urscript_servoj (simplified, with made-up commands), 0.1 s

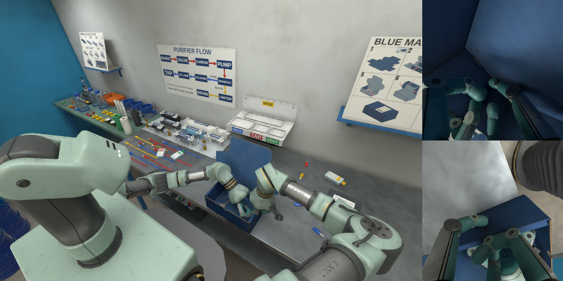R joints 79 33 -93 107 -131 92 107, 478 -107 67, 7 10 -99, -51 86 6, 19, tips 0 -18 142, -20 -9 94, -8 9 146. L joints 47 17 -60 80 -110 71 96, 483 -92 23, -11 -80 -60, 19 57 -80, 10, tips 0 1 148, 17 -9 109, -17 -9 108. Torso joints 395. Base. Camera 22 -253 784, 63 50 -59, 57 -82 -8
right: servoj([1.3845, 0.5707, -1.6260, 1.8638, -2.2897, 1.6123, 1.8709])
right: rq_move(222)
right: set_thumb([0.000, -0.018, 0.142])
right: set_index([-0.020, -0.009, 0.094])
right: set_middle([-0.008, 0.009, 0.146])
left: servoj([0.8117, 0.2912, -1.0388, 1.3985, -1.9208, 1.2460, 1.6744])
left: rq_move(237)
left: set_thumb([0.000, 0.001, 0.148])
left: set_index([0.017, -0.009, 0.109])
left: set_middle([-0.017, -0.009, 0.108])
set_torso([0.395])
set_base([0.000, 0.000, 0.0000])

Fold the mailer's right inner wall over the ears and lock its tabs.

right: servoj([1.3703, 0.5667, -1.6239, 1.8522, -2.2879, 1.5971, 1.8666])
right: rq_move(226)
right: set_index([-0.016, -0.008, 0.102])
right: set_middle([-0.008, 0.008, 0.146])
left: servoj([0.8023, 0.2892, -1.0253, 1.4008, -1.9003, 1.2395, 1.6576])
left: rq_move(215)
left: set_thumb([0.000, -0.019, 0.134])
left: set_middle([-0.016, -0.009, 0.108])
set_base([0.000, 0.000, 0.0002])
